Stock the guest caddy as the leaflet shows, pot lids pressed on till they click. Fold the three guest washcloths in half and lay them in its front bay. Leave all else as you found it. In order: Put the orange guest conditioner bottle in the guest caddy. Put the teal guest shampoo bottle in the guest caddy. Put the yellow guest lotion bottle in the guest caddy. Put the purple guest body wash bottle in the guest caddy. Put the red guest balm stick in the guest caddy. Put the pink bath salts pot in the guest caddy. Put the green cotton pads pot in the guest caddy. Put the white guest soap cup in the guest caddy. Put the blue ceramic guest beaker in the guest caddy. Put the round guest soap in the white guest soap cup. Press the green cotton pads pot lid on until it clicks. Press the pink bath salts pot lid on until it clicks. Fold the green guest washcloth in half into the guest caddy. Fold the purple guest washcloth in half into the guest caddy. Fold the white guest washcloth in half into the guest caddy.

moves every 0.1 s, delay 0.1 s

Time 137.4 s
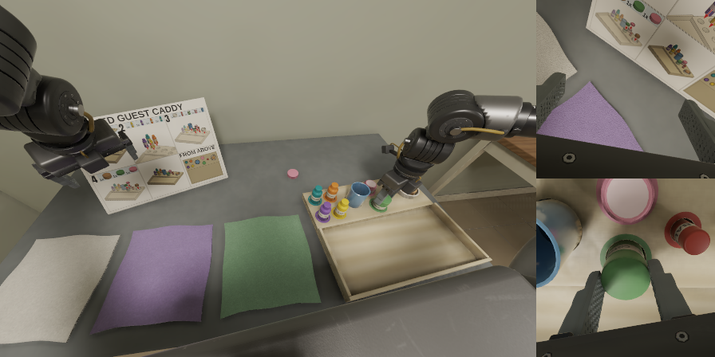C548 R593624334500600500590500544043e640536301 L408576323465587534569500572110e388486271 E489549

R500500500
hold
hold
hold
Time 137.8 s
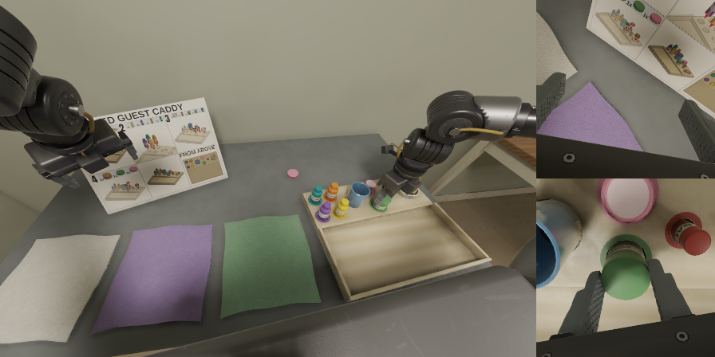C548 R593624334500600500590500544043e640536301 L408576323465587534569500572110e388486271 E489549

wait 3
R500503500
R500505500
R500507499
hold
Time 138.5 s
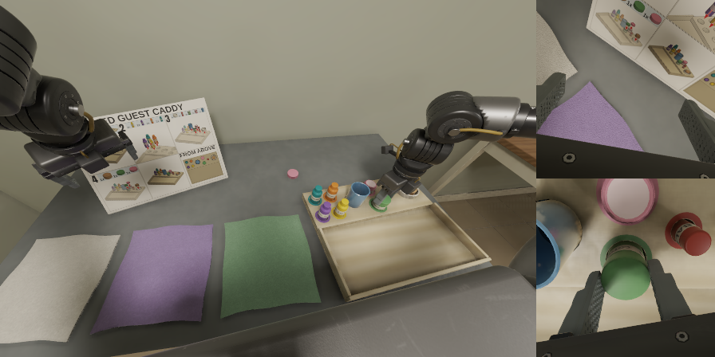C548 R593624335500600500590499544043e640537302 L408576323465587534569500572110e388486272 E489549

R500507500
hold
R500508500
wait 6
R501509500
hold
hold
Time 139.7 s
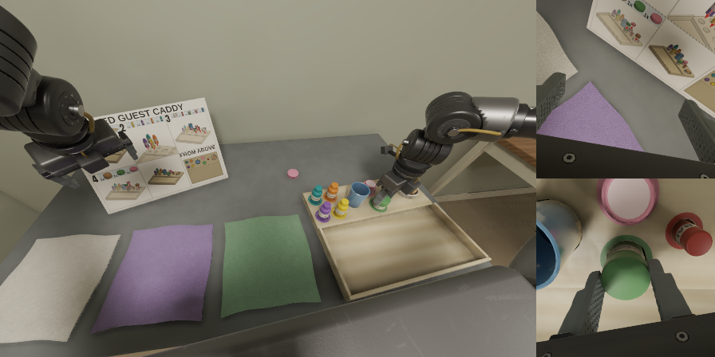C548 R594624335500600500590499544043e640537302 L408576323465587534569500572110e389486272 E489549

R501502501
R501504501
R500506500
R500505498
R500504498
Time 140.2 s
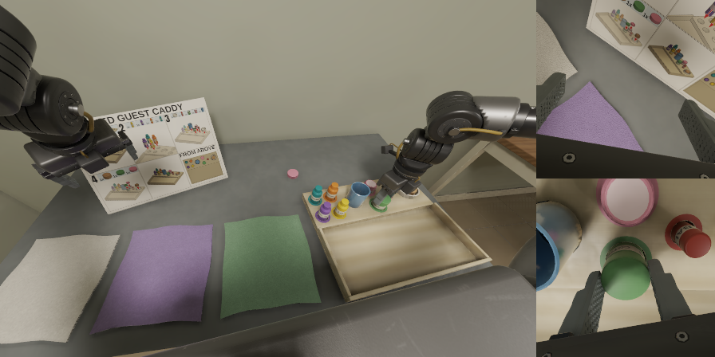C548 R593624335500600501590499544043e640537302 L408576323465587534569500572110e388486271 E489549

R501504499
hold
hold
R501502499
